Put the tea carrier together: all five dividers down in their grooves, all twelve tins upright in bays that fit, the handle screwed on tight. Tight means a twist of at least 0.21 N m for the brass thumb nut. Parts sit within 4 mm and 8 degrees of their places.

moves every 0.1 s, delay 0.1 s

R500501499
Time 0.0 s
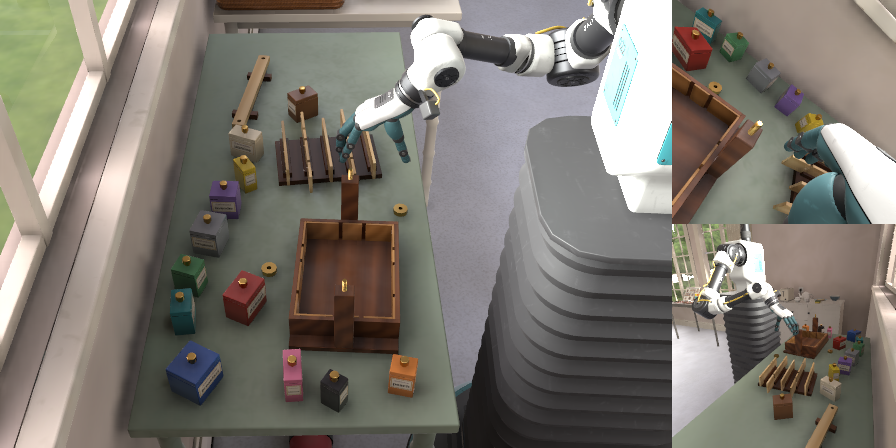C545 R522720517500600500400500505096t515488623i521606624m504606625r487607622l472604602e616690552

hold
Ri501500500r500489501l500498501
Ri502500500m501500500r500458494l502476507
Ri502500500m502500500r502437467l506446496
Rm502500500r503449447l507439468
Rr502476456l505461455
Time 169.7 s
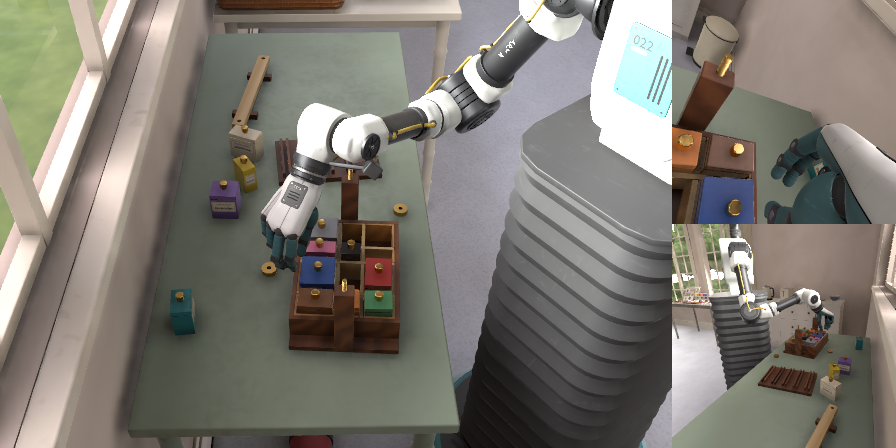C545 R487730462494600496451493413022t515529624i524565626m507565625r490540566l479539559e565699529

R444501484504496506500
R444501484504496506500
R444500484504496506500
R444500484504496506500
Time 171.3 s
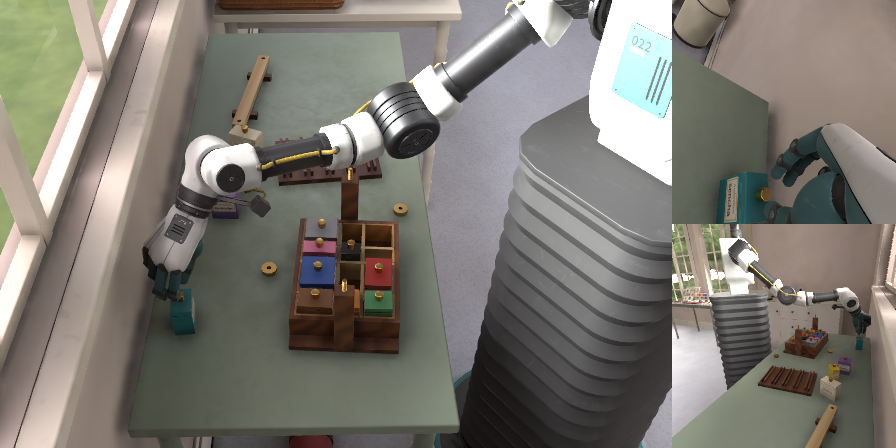C545 R439735449479598504461496408022t515529624i524565626m507565625r490540566l478539559e533682490

R500515499i500493500m500494500
R500509499t500504500i500493499m500494499
R501504499i500494500m500494500
Rt500499500i500499500m500495500
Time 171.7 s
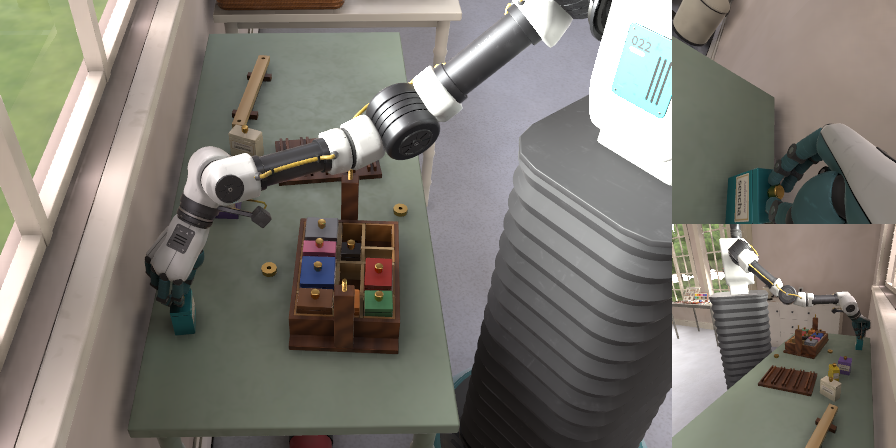C545 R439740449479598504461495408011t515532624i524557626m507559625r490540566l478539559e533681488

Rt500501500i499498499m499500500
Rt500506498i499496498m499499498r500500499
Rt501510497m500498498r500500497l501500497
Rt501509498
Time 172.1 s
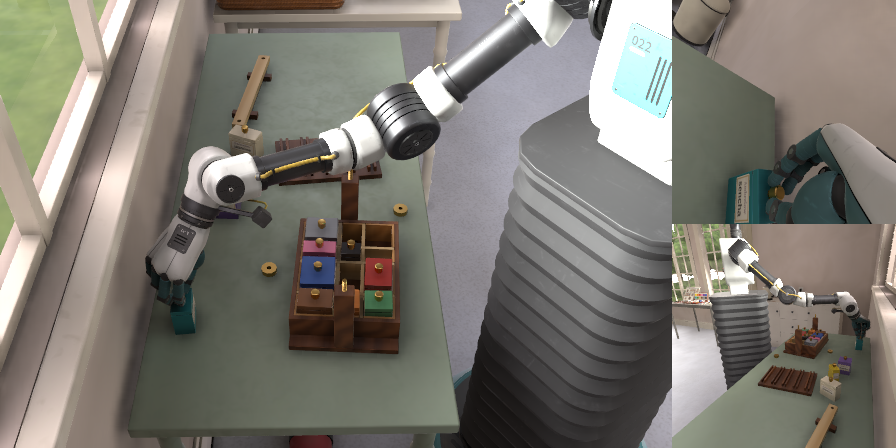C545 R439740449479598504461495408008t515533624i524555625m506556625r490540565l478539559e533682489

Ri499496499r500500497
Rr500500497l500500498
Rt501507498l500500498
R500501499i499495498r500500497l500500498
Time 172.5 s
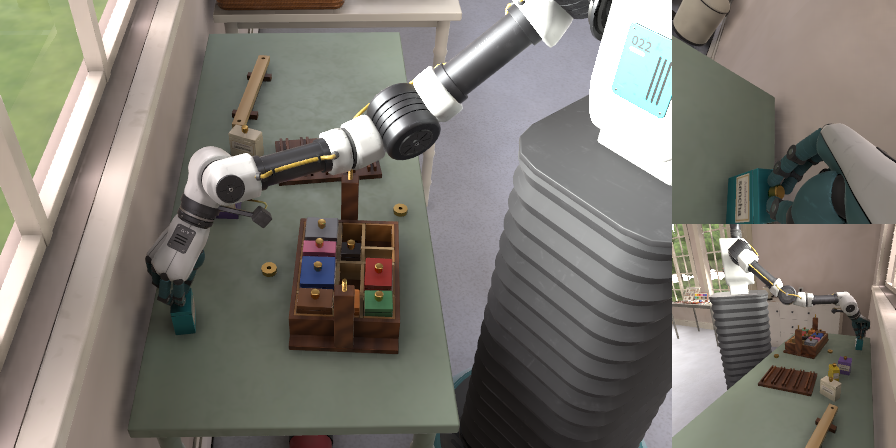C545 R439740450479598504461495408008t515534624i524556626m507556625r490540562l479539556e533682489

Rl500501498
hold
Rr500501498l500501498
hold
R501497499
R501489499r500502499
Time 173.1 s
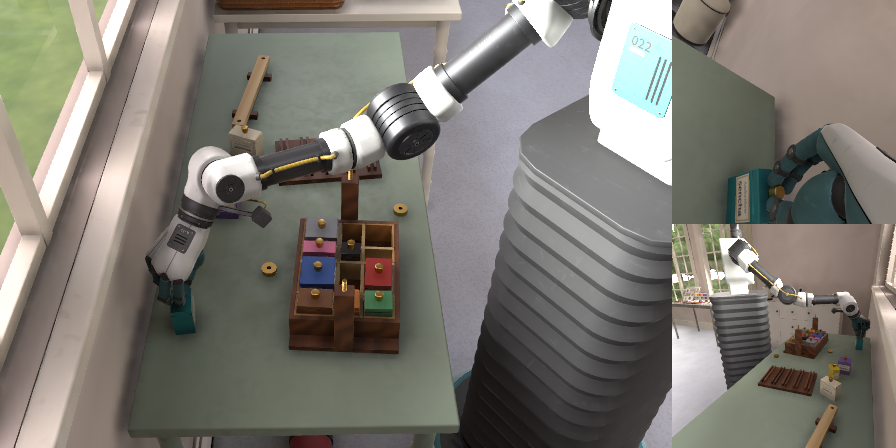C545 R439740450479598504461495408008t515534624i524555625m507556625r490541558l478541552e533682489

R503478500501501500500
R507465501500502500500
R518462504500502500500
R529467507500502500500
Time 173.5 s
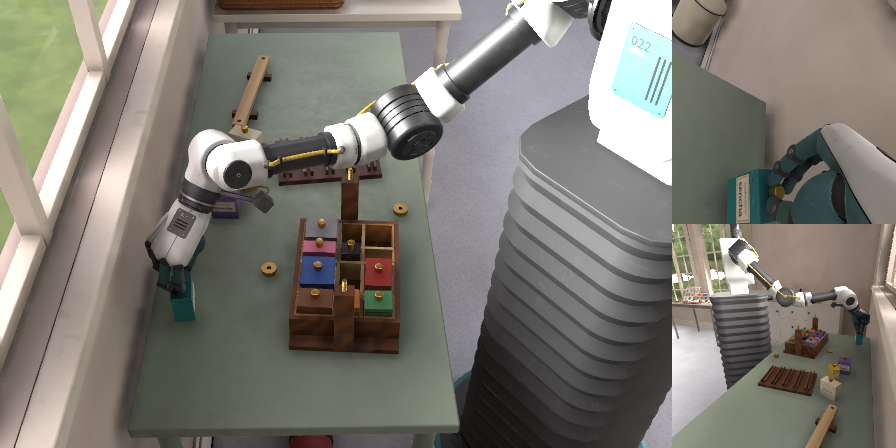C545 R441729450479598504459495409008t515534624i524555625m507556625r490543557l478541552e535684492

R535477509501502500500
R531488508500502500500
R522497505
R510502501
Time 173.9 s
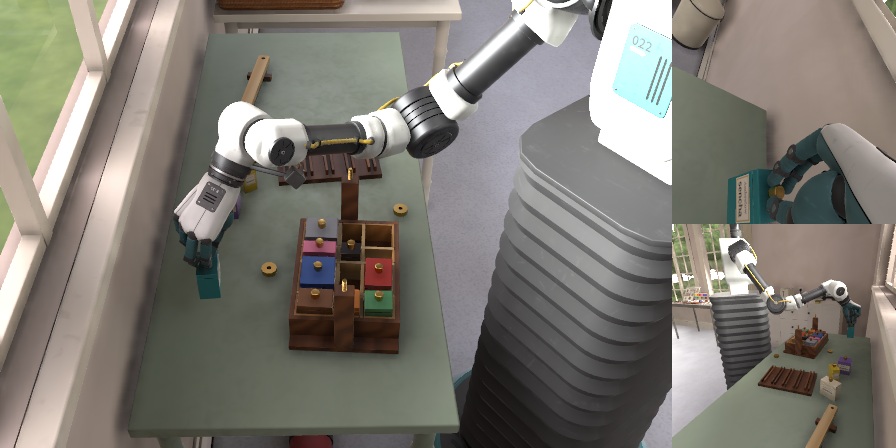C545 R453721454478597505457495410008t515534624i524555625m507556625r490543557l478541552e543692502

hold
R500502498
hold
hold
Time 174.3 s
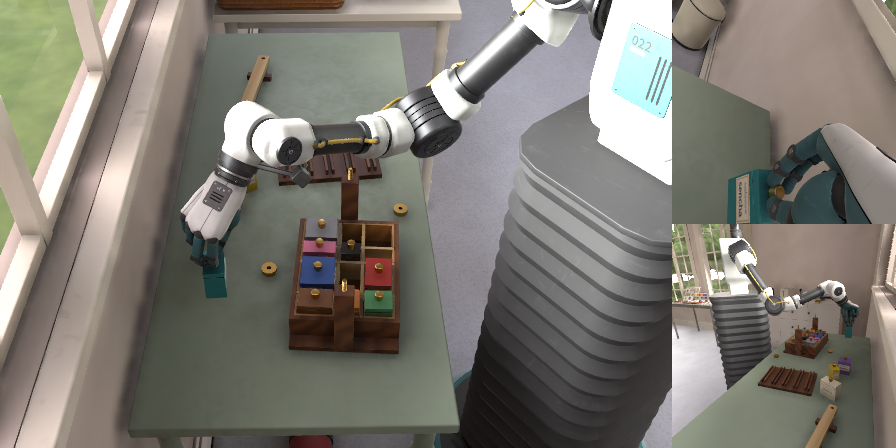C545 R455721454479598505457495410008t515534624i524555625m507556625r490543557l478541552e544693504

hold
B491498500
B477496500
B462493499
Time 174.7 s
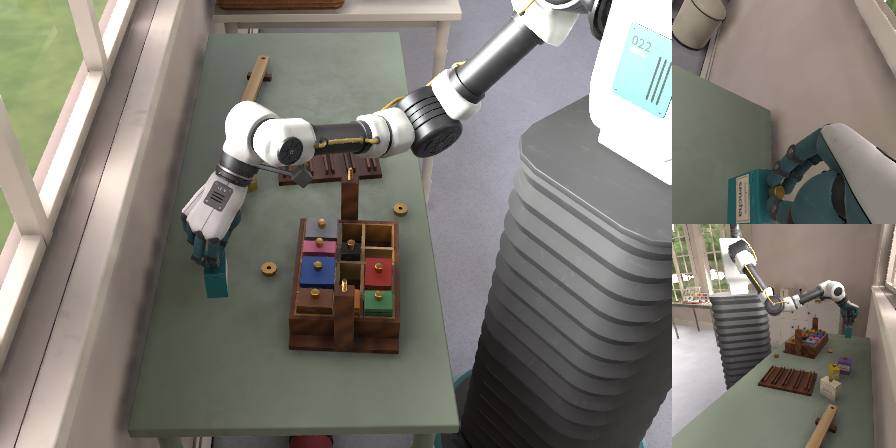C545 R455722455479598505457496410008t515534624i524555625m507556625r490543557l478541552e545693505

R505497503500500500500 B452491499
B448491499
B449491499
B458492499
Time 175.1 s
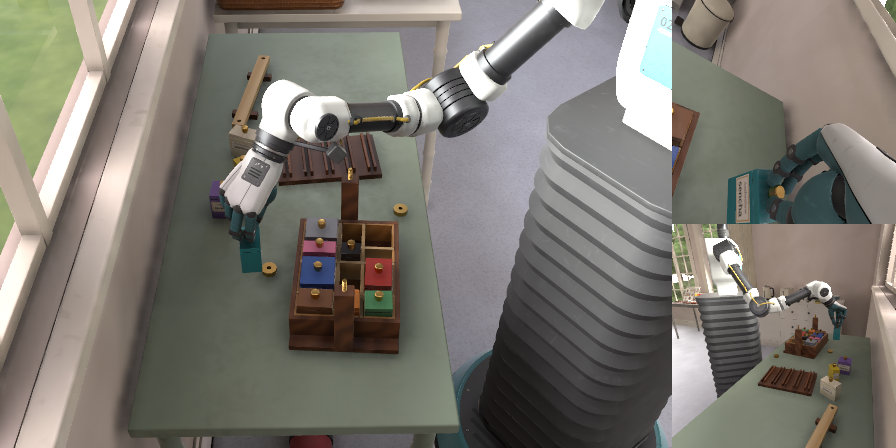C545 R470721471479598506456496410008t515534624i524555625m507556625r490543557l478541552e558693520

B471494499
B487498500
hold
Rt502507498
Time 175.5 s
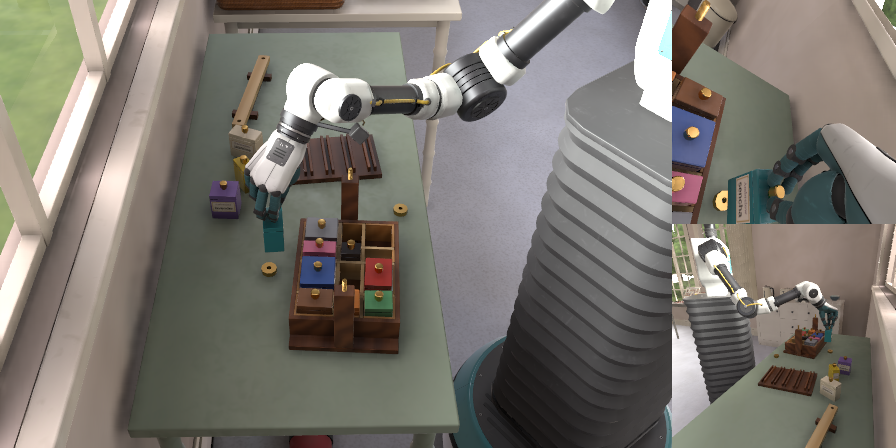C545 R477721480479598505456495410008t515534624i524555625m507556625r490543557l478541552e566693529

hold
hold
hold
hold
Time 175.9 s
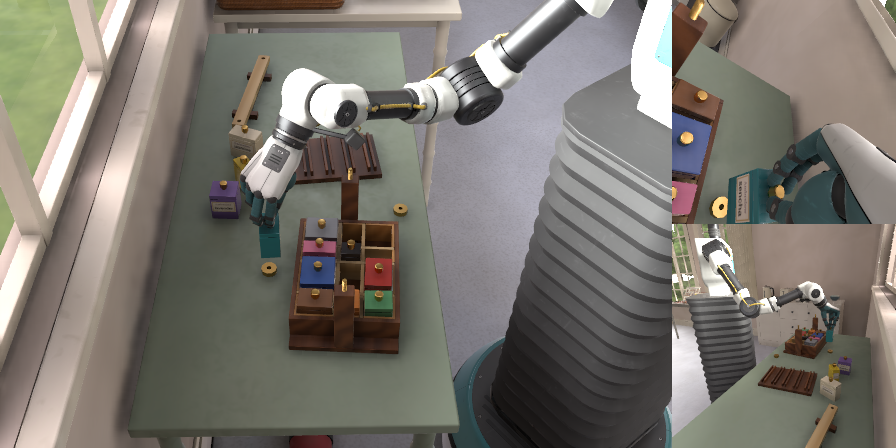C545 R476721478480598506456496410008t515534624i524555626m507556625r490543557l478541552e566693529

hold
hold
hold
hold
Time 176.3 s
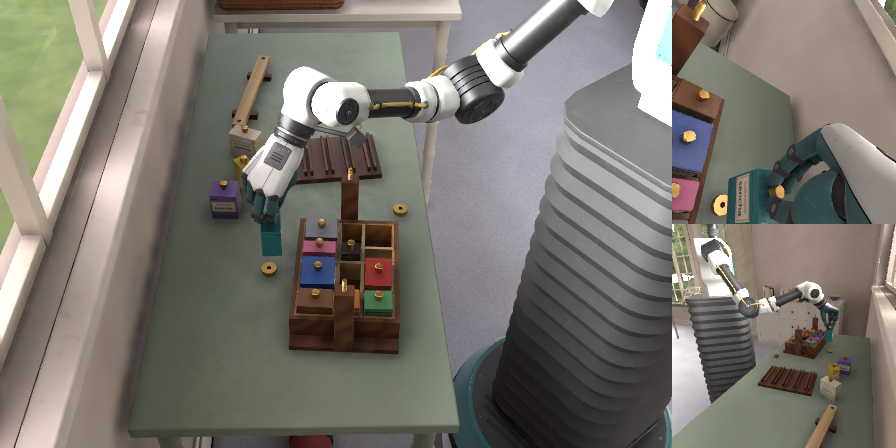C545 R476721479480598506456496410008t515534624i524555626m507556625r490543557l478541552e566693529

R503490501
R508481502500501500500
R520475506500502500500
R534477510500504500500
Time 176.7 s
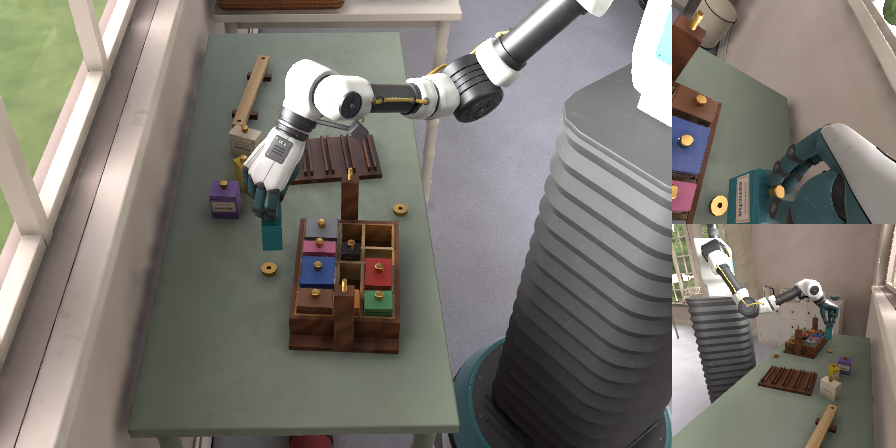C545 R478717479480598506456496411008t515534624i524555626m507556625r490543557l478541552e566692530

R544484513500504500500
R549493514500504499500
R551500515500504499500
R550505515500504499500
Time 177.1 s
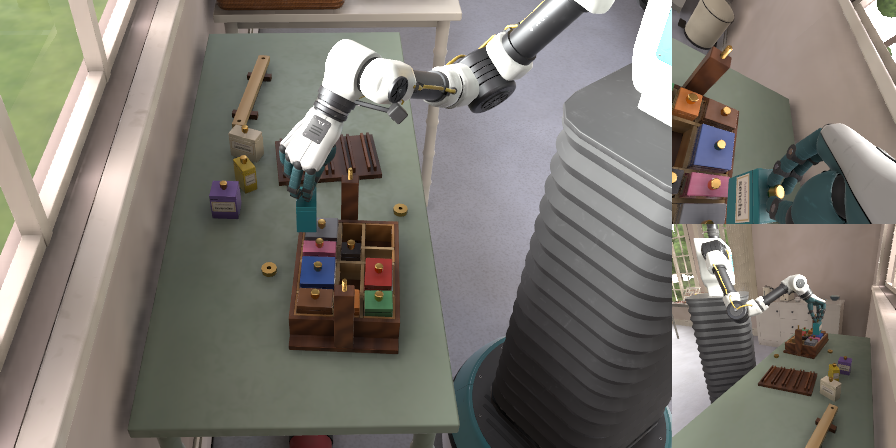C545 R494711484480598507451496413008t515534624i524555626m507556625r490543557l478541552e574696541

R545515513500504499500
R537526510499504499500
R524530506500503499500
R511527502
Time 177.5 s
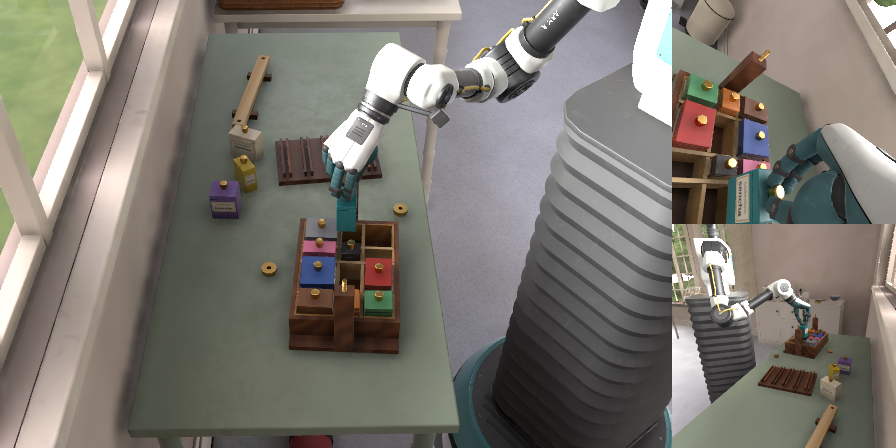C545 R511718489481598507446495416008t515534624i524555626m507556625r490543557l478541552e588699554

R502517500
R500509499
R500502499
hold
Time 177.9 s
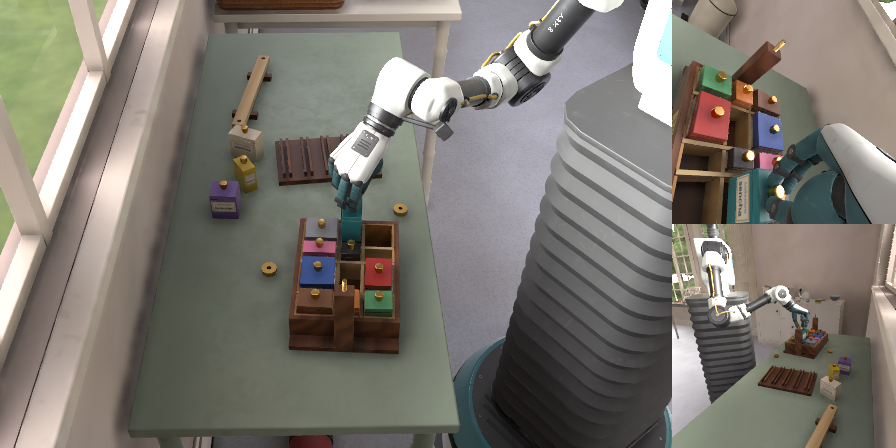C545 R512723490482598507446496416008t515534624i524555626m507556625r490543557l478541552e593701554

hold
hold
hold
R501500499
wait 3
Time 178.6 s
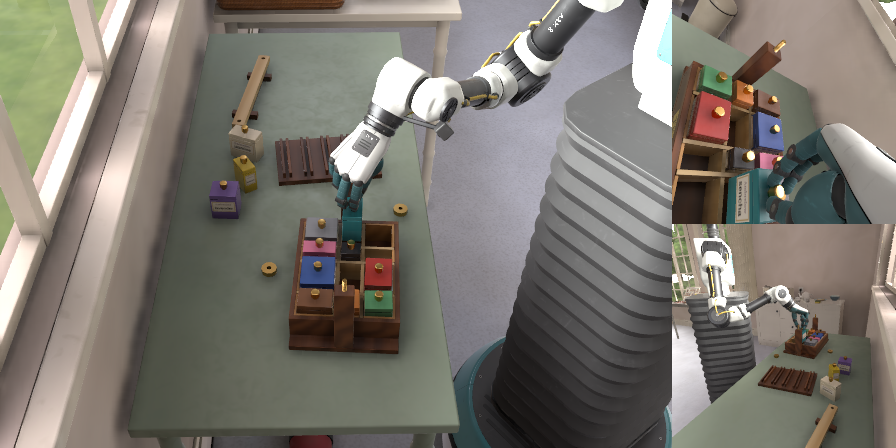C545 R512723490482598507446496416008t515534624i524555626m507556625r490543557l478541552e593701554

R501503499499500500500
R500505499499500501500
R500507499
R500507499
R501508499
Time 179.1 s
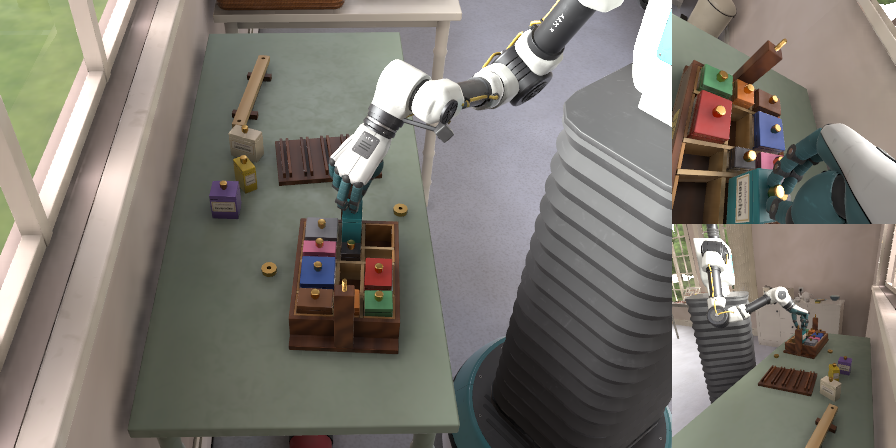C545 R512725490481598506446495416008t515534624i524555626m507556625r490543557l478541552e594701554

R501508499
hold
hold
hold
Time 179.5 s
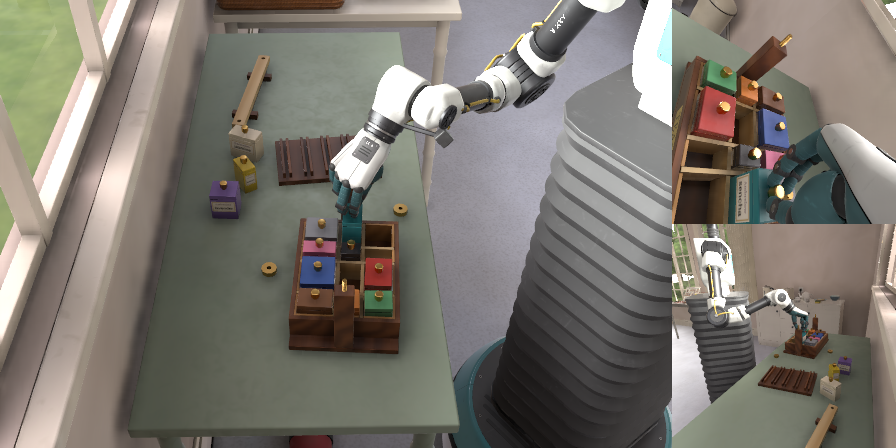C545 R512727490481598507446495416008t515534624i524555626m507556625r490543557l478541552e595701553

R501507499
R501513499
R501518499
R500518499
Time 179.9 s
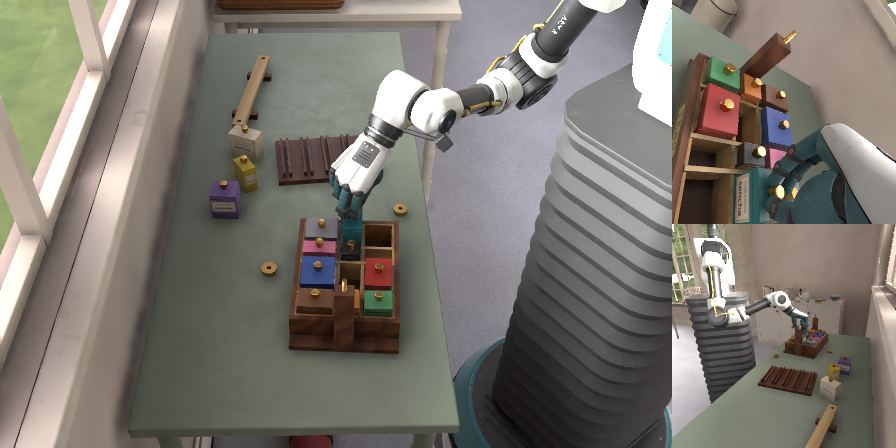C545 R512729490481598506446495416008t515534624i524555626m507556625r490543557l478541552e596702553

R500517499
R501514499
R501508499
hold
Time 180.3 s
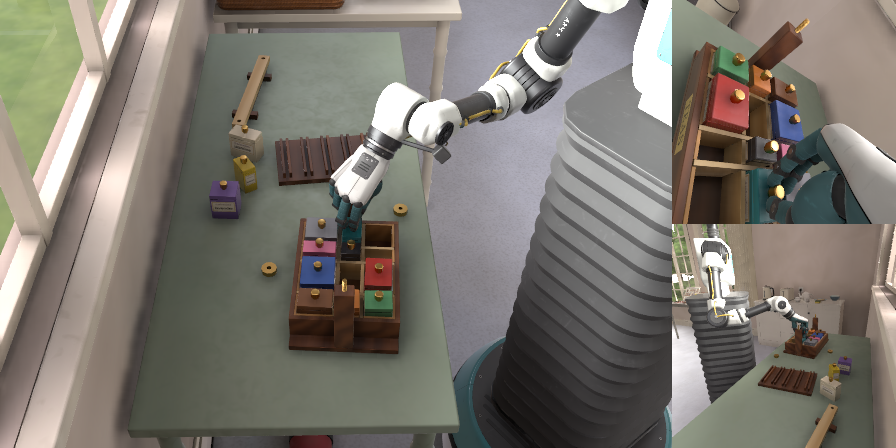C545 R512735490481598506446495416008t515534624i524555626m507556625r490543557l478541552e598703551

hold
Rt501506498i499497499
Rt500502500i500499500m500499500
Rt500499500i500501500m500501500
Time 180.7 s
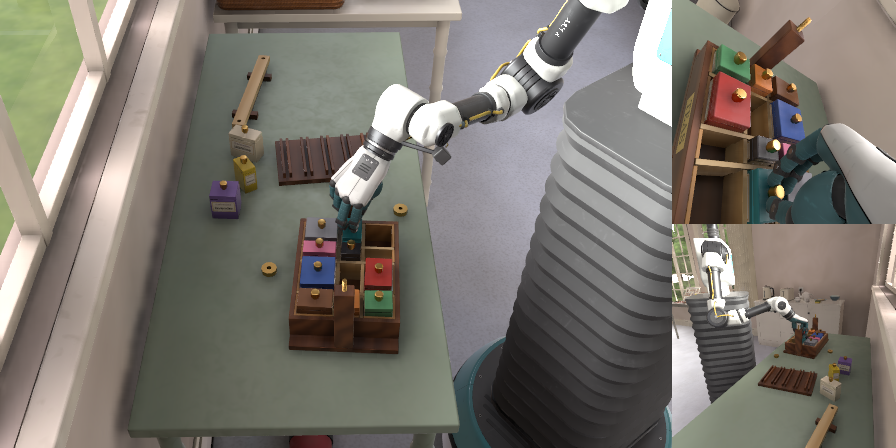C545 R512736490481598507446495416008t515533624i524556626m507556625r490543557l478541552e599703551

R500501499t500497500i500503500m500503500
Rt500495500i500505500m500505500
Rt500494500i500509500m500508500r500499502l500499503
Rt500498500i499507500m500506500r500497504
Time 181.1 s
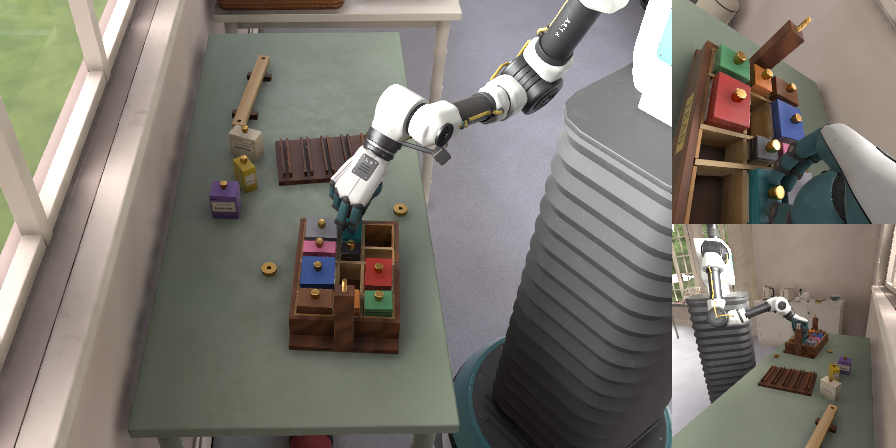C545 R512736490481598506446495416016t515529624i525560626m507560625r490543557l478541552e599703551

Ri499504500r500498506
Rl500500502
Rr500500504
Rl500500502
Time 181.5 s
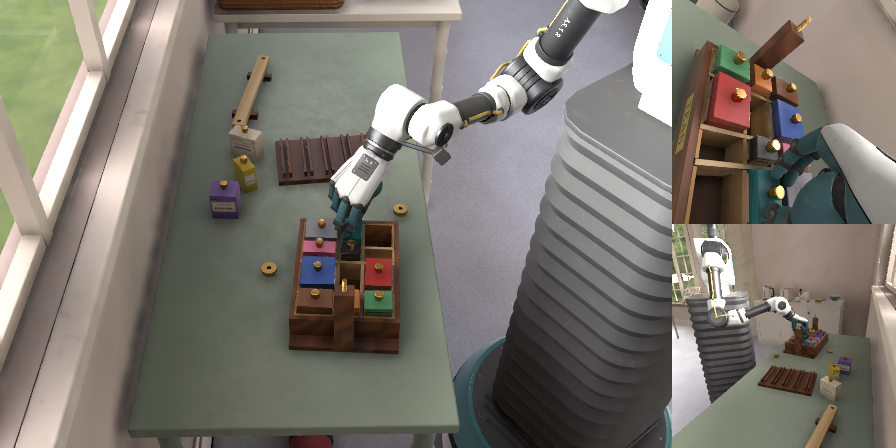C545 R512736490481598506446495416022t515528624i524565626m507565625r490540563l478540556e599703551

Rr500500502
R501499499l501500502
R500491499
R497483499500501500500l500500502
R484477499499505499500l500500501
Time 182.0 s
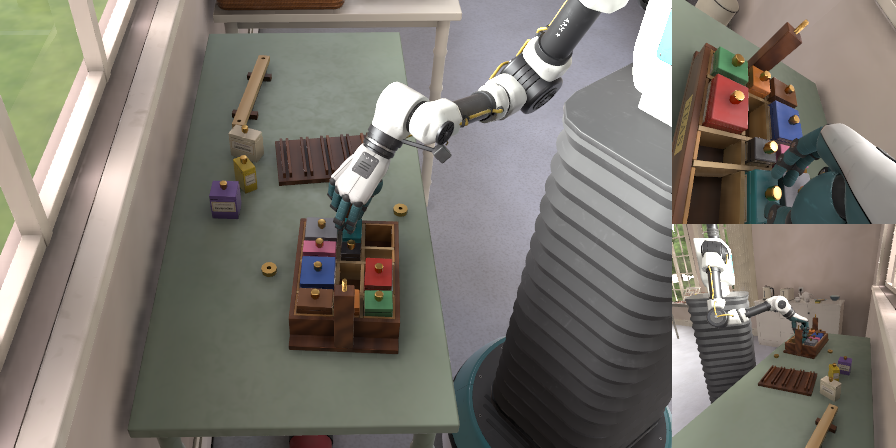C545 R512734490481598506446495416022t515528624i524565626m507565625r490540566l479540558e598703551

R469477500499510498500
R457484501498515498500l501499501
R453494503498518498500
R454500505498520497500
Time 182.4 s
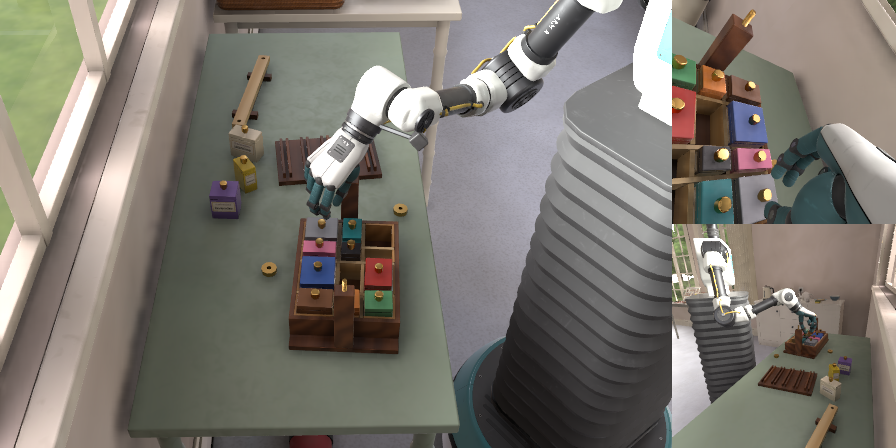C545 R500726490484598507434495425022t515528624i524565626m507565625r490540566l479539560e588701549

R456500508498520498500
R457500512497520498500
R458501515497519499500
R460501518497520499500
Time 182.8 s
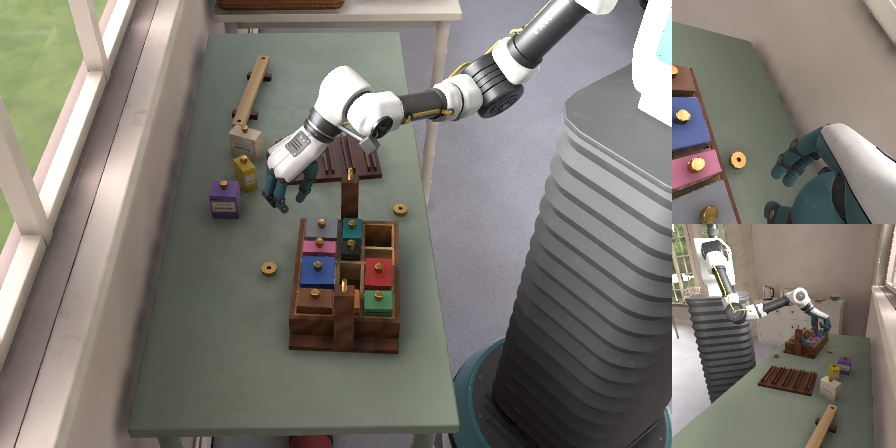C545 R482726494490599507416495446022t515528624i524565626m507565625r490540566l479539560e578698541

R461501521497520499500
R463500524497520499500
R464500526497519499500
R465500530497520500500
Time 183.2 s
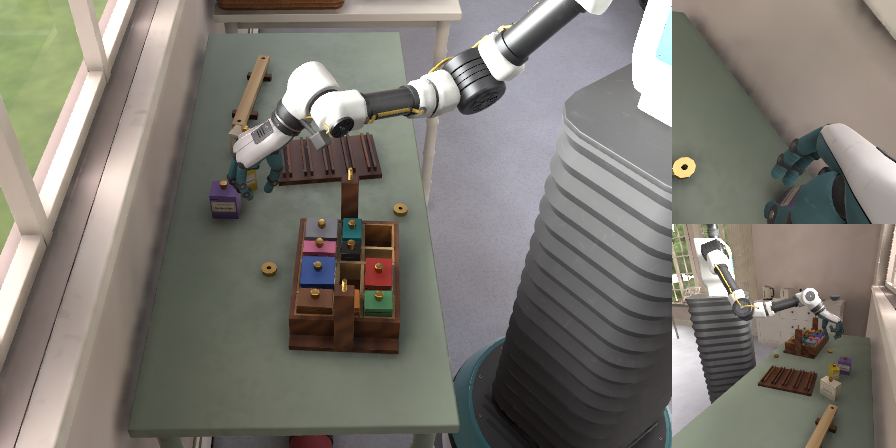C545 R467726502494600504405496470022t515528624i524565626m507565625r490540566l479539560e568693537

R467501533497520500500
R469504536497519500500
R472509535497517500500
R481516527498512501500
